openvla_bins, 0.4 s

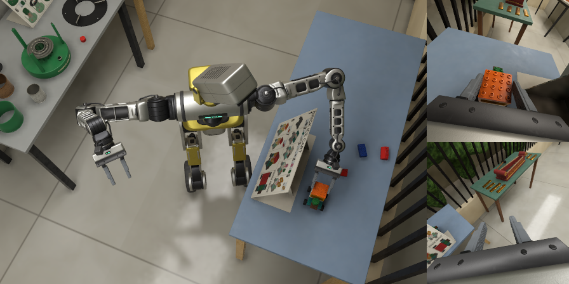R -336 132 1524, 38 91 19, -90 41 -14, 50. L 477 206 1867, -28 93 22, -93 -32 19, 63. Base. Camera 1914, -4 -42 -91

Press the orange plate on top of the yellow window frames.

128 128 128 128 128 128 116 128 128 128 127 128 127 194 128 128 128
